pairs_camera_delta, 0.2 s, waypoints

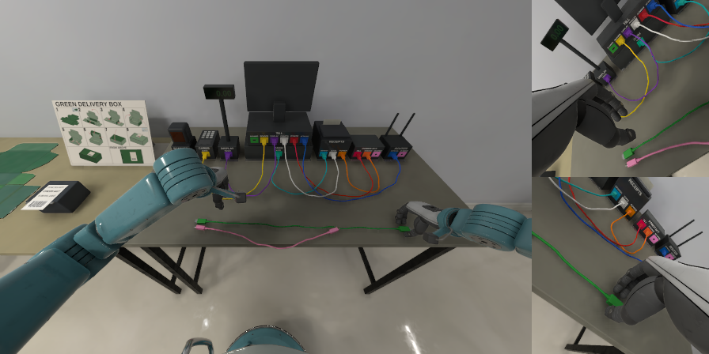R 433 157 553, 4 70 72, 4 -72 70, 26, tips 15 27 125, 21 67 125, 4 68 125. L -121 61 488, -4 70 71, 2 71 -70, 26, tips 16 -26 125, 21 -67 125, 4 -68 125. Base. Head 0 46. Camera 520, 0 -70 -72

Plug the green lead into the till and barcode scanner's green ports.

R: position x=+0 y=+1 z=+1 grip=-4 thumb thumb_x=+0 thumb_y=+3 thumb_z=+0 index index_x=+0 index_y=-3 index_z=+0 middle middle_x=+0 middle_y=-3 middle_z=+0 | L: position x=+0 y=+0 z=+1 grip=-1 thumb thumb_x=+0 thumb_y=+0 thumb_z=+0 index index_x=+0 index_y=+0 index_z=+0 middle middle_x=+0 middle_y=-1 middle_z=+0 | base forward=+0 left=+0 turn_left=+0.0 | head pan=+0.1 tilt=+0.0
